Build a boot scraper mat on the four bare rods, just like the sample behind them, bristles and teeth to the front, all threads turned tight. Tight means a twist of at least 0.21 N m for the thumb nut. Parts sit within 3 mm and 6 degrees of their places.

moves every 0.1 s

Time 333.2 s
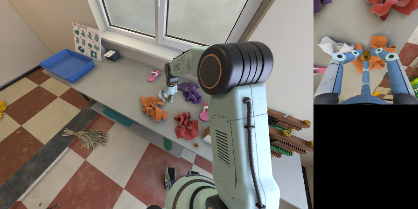C557 R525652362500600501427501432022t500482647i516510647m483510647e541537294

R548463487499512500500
R548464487499516500500
R547467488500520500500
R550470491500519500500
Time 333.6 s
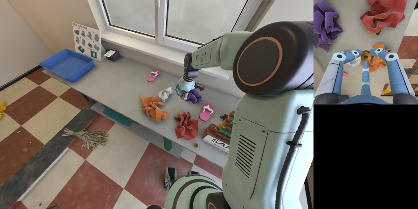C557 R543639357499600502415500447022t500482647i516510647m483510647e552525284

R554473493500516501500
R556474494500514501500
R556474494500512500500
R557475494500510499500
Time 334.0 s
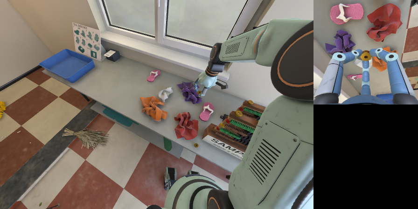C557 R570625354498600503404499471022t500482647i516510647m483510647e561520276

R558478496500508500500
R560482500500505500500
R561487502
R561491504499501499500
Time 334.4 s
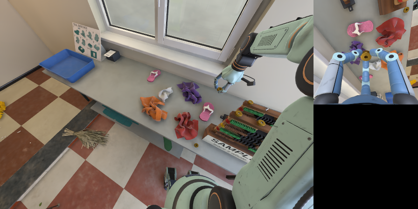C557 R596617353497600503402498479022t500482647i516510647m483510647e569521276

R562494506
R556496506
R546497504
R532497503
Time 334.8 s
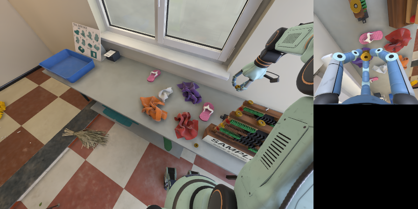C557 R620614355498600502402498480022t500482647i516510647m483510647e580528281

R518498502
R508499501
hold
hold
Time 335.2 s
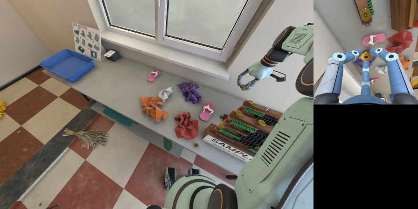C557 R625614355498600502402499480022t500482647i516510647m483510647e583530282

hold
B499498500
B494493500
B487487500
B480480500
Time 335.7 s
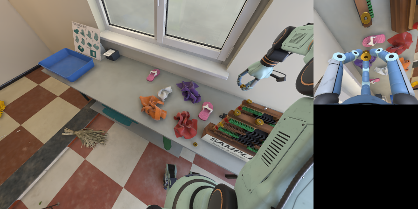C557 R625614355499600502402499480022t500482647i516510647m483510647e583529281

B474475500
B470471500
B467468500
B466466500
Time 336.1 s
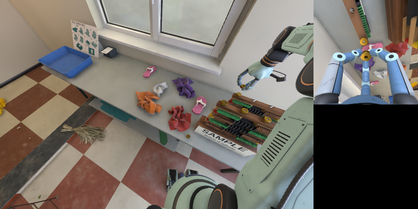C557 R625614355499600502402499480022t500482647i516510647m483510647e583529281

B466467500
B468469500
B472472500
B477476500
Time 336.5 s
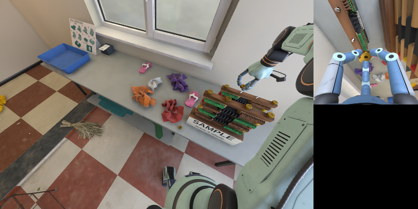C557 R625614356498600503402499480022t500482647i516510647m483510647e584530281

B482482500
B488489500
R498500502500500500500
hold
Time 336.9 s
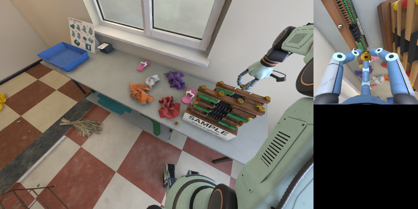C557 R625614356498600503402499480022t500482647i516510647m483510647e582530282

R499501502
hold
hold
hold
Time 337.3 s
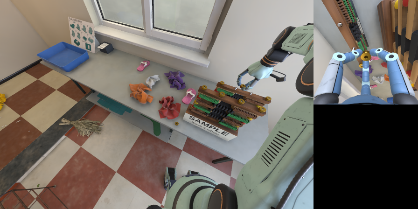C557 R625614356498600503402499480022t500482647i516510647m483510647e583530282

hold
hold
R503502506
R507505514
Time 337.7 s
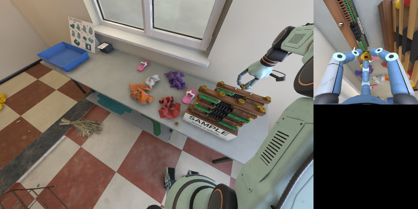C557 R626614358498600503402499480022t500482647i516510647m483510647e583530283

R511508522
R513509525
R510507520
R506504512
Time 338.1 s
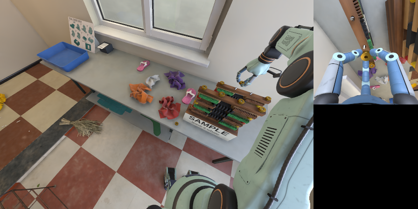C557 R631618366498600502402498480022t500482647i516510647m483510647e588541290

R502502505
R500501502
hold
hold
R500507500501501501500
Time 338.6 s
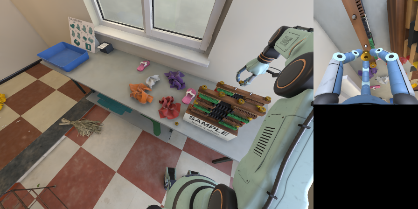C557 R631618367498600503402499480022t500482647i516510647m483510647e589542291

R500515501
R500517501
R500515501
R500511500
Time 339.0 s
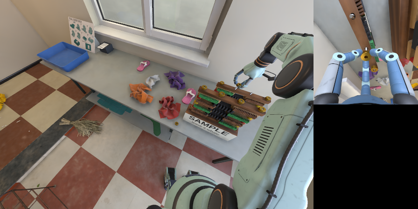C557 R631625368497600503402498480022t500482647i516510647m483510647e589544292

R500506500
R500504500
R500504500500500501500
R500503500
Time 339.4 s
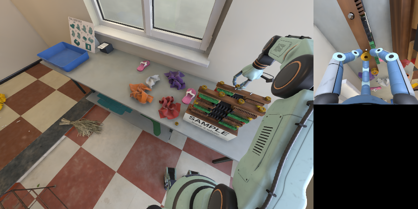C557 R631627368497600503402497480022t500482647i516510647m483510647e590545293

R500502500
hold
hold
hold
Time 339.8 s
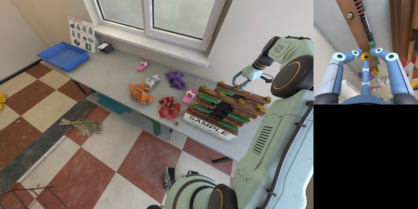C557 R631628368496600503402497480022t500482647i517510647m483510647e590545293

R500501500
R500503500
R500504500
R500503500500503500500
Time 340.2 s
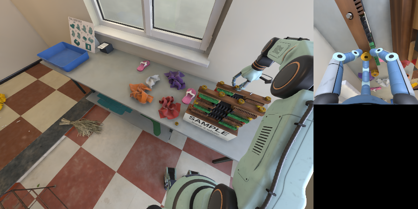C557 R631629368496600503402497481022t500482647i517510647m483510647e590545293

R500501500499522499500
R500500501498542499500
R500500501498550500500
R500500501498552499500
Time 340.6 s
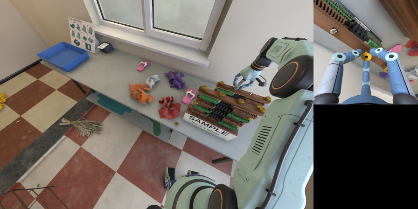C557 R631629368498600502409498542022t500483647i517510647m484511647e590545294

R500500501498553499500
R500500501498553499500
R500500501499553499500
R501500501500553499500i485494493m511491494
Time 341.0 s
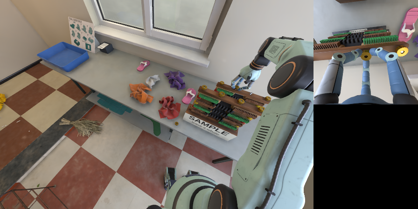C557 R631629368500600500467500594022t500482647i518509647m484510647e589546294

R501500501500552500500
R501500501500553500500
R501500501500553500500
R501500501500553499500
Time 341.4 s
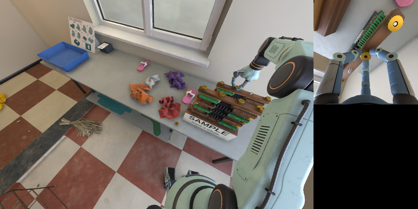C557 R631629368500600500545500589022t500481647i517509647m484509647e589546294

R501500501500552499500
R501500501501552499500
R502500500501553500500
R502500500500553500500
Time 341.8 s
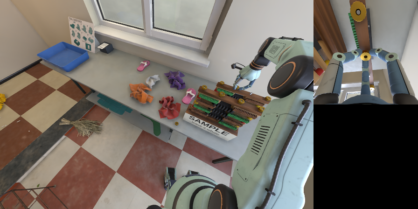C557 R631629368500600500592500540022t500481647i516509647m483509647e589546294

R501500500500554500500
R501500500500553499500
R501500500500552499500
R501500500500552499500
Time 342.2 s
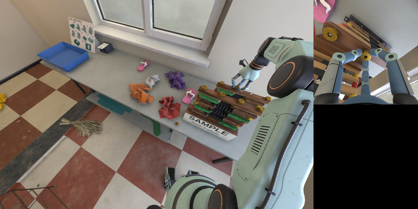C557 R631629368500600500588500452022t500481647i516509647m483509647e589546294

R501500500500553500500
R501500500500553500500
R501500500500553499500
R501500500500553499500i488494494
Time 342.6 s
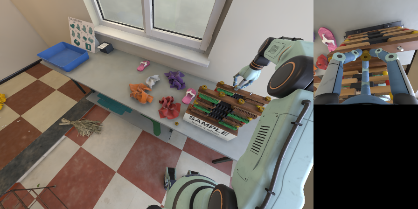C557 R631629368500600500536500407022t500481647i516510647m482509647e589546294

R500500500500553500500
R500500500500549500500t500508497i491495496m510495496
R500500500500531500500t500503499i497498499m503498499
Rt500499500i501500500m499500500
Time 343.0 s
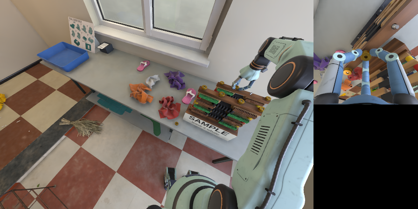C557 R631629368500600500470500405023t500481647i517510647m482510648e589546294

Rt500496500i502501500m497501500
Rt500495500i504503500m496502500
Rt500493499i505503499m494503499
Rt500496499m497502499
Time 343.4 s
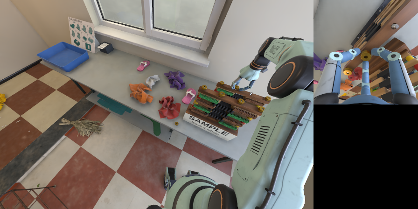C557 R631629368500600500470500404034t500475647i521513647m477512647e589546294

Rm499501499
Ri501500500m501500500
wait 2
R500500500500476500500
R500500500500451500500
